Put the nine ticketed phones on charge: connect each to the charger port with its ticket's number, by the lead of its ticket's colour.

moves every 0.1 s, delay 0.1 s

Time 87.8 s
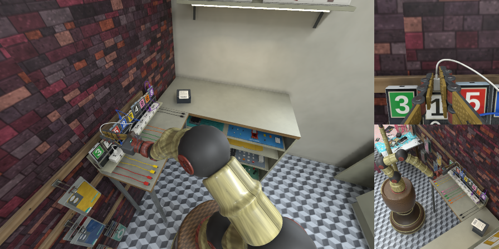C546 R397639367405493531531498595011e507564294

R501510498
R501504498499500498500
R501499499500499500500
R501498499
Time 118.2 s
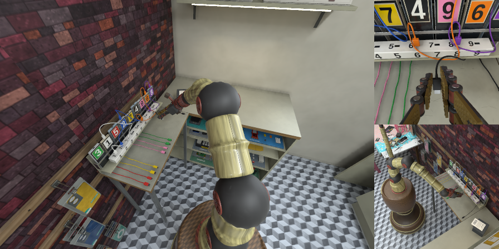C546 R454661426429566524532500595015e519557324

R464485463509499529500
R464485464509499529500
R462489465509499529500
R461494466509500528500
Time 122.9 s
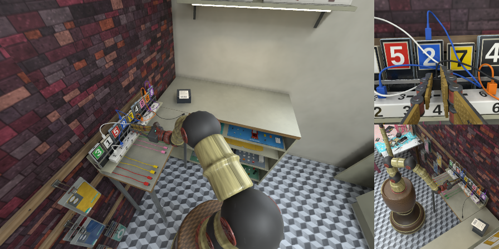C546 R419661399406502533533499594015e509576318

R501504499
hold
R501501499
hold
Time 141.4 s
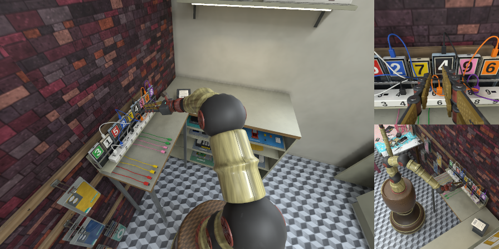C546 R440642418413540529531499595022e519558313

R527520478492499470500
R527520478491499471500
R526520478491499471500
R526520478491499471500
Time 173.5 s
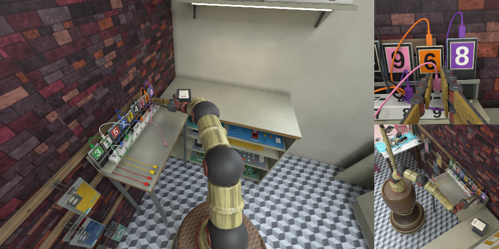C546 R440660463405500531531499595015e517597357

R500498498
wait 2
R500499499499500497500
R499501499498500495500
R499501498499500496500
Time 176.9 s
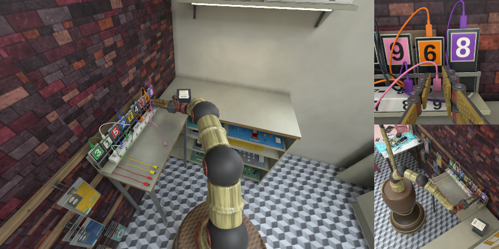C546 R440664463405504531531499595022e517597357

R509496496
R518494492
R525492483500500499500
R527490472499500496500
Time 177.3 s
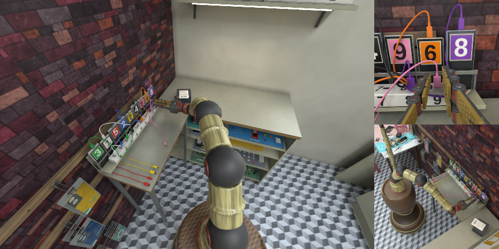C546 R445663461405504532532499595022e519595356

R522490460497500492500
R515490451496500487500
R510491446494499483500
R510492445493499481500
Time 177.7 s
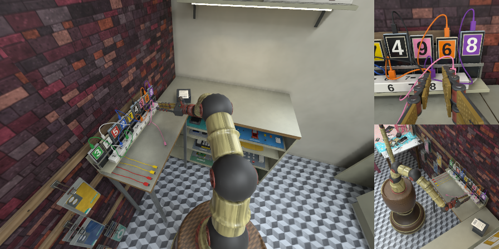C546 R453659444407518532533499595022e523580344

R511492446493499480500
R511493446493499479500
R511492446492499478500e498463449
R510492446492499477500
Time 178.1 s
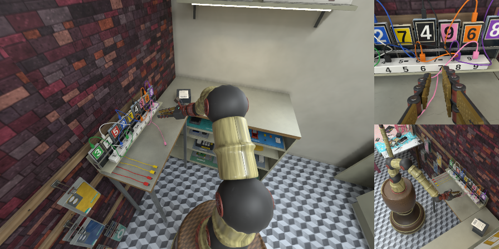C546 R458657422416546529533500595022e524560324

R509495445492499477500
R507497445492499477500
R504501445492499477500
R502503445493499477500
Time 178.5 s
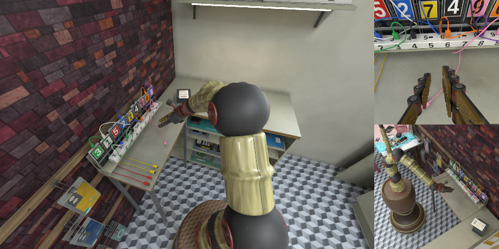C546 R462655400435573522532500595022e523545303

R500506445493499478500
R498508446492500478500
R496511447492500478500
R494512447492499478500
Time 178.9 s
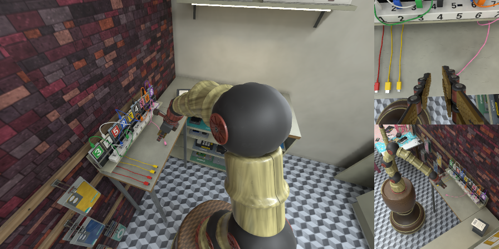C546 R461659377462591513532500595022e522538289

R494512447492499478500
R494512448493500479500
R494513449494500483500
R495511452496500488500
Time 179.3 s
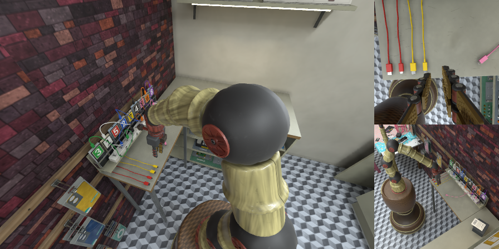C546 R459665355491600503532500595022e518536284

R496508462497500494500
R497505473498500498500
R499503486
hold
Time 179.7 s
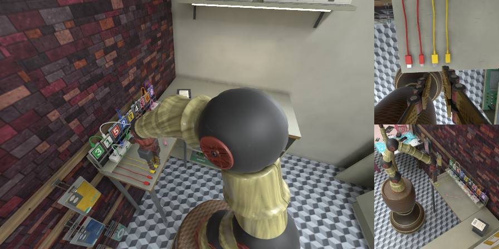C546 R457668341500600501532499595022e516535282

hold
R501498500
hold
hold
R502499500
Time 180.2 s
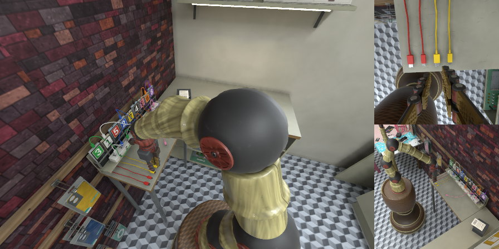C546 R457669341500600500532500595022e516535281

hold
hold
hold
R497504502
R492511504
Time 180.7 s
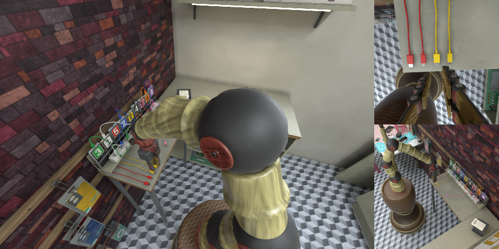C546 R457669341500600500532500595022e516535282

R485519506
R482524507
R485527506
R491526504
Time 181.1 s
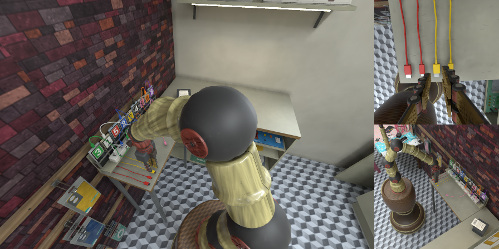C546 R451676343500600500532500595022e509538288

R496520501
R500514500
R501506500
R502501500
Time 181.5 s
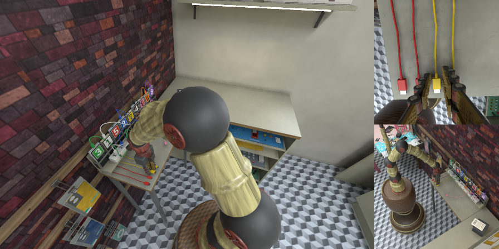C546 R449686344500600500532500595022e503542293

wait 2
R502500500500500500490
R502500499500499500490
R502500499500499500490
hold
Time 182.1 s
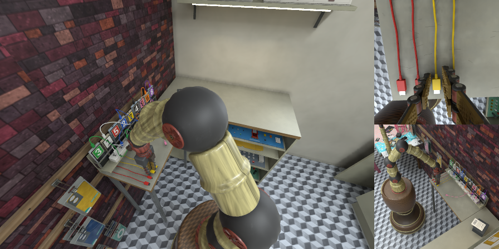C546 R449686344500600500532500595022e503542294

hold
R501500500500501500491
R501500500500501500492
R501500500500500500492
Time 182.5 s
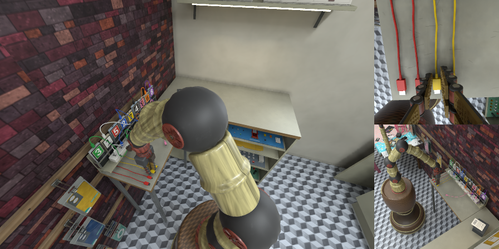C546 R449686344500600500532500595015e502542294

R501500500500500501492
hold
hold
hold
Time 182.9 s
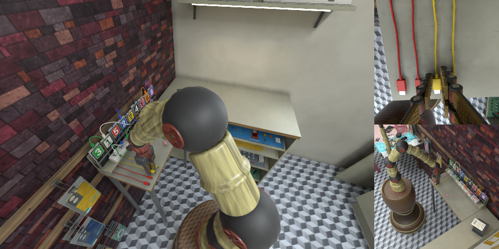C546 R449686344500600500532500595015e502542294

R501495500
R501487500
R501474503501500501500
R501464508502500503500
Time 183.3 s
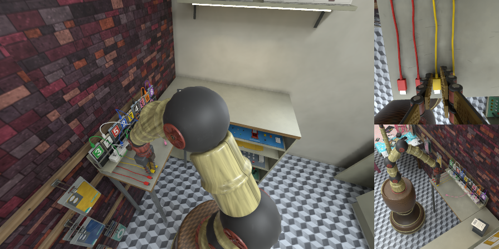C546 R449684344499600500532501595015e504541293

R499464520503500509500
R497472536505499516500
R495479548507499522500
R494483551508500525500
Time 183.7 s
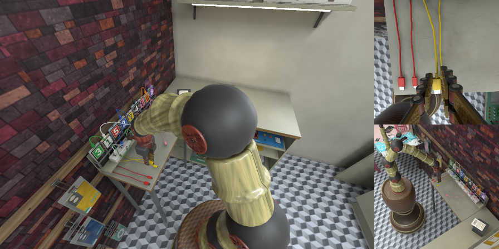C546 R447671353487599504531500595015e512538289

R494485551509501526500
R495486550509501526500
R495486550510501526500
R495485551510500527500
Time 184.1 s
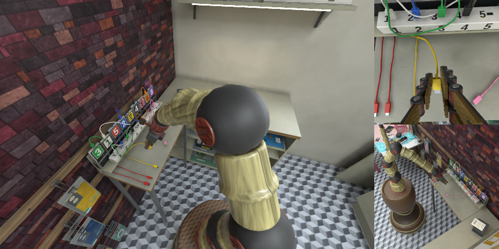C546 R444666374452587514531501595015e517540291

R494485553510500527500
R494485554510501528500
R494484554510501529500
R494484554510501529500
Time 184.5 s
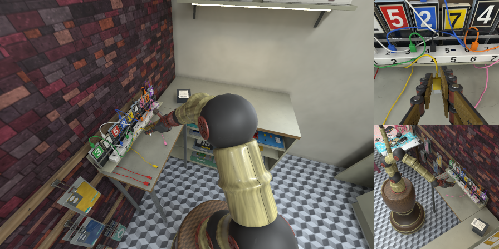C546 R441660396424560524531501595015e519552302

R493486553510501529500
R491491553509501529500
R489497550508501526500
R487504544507501520500
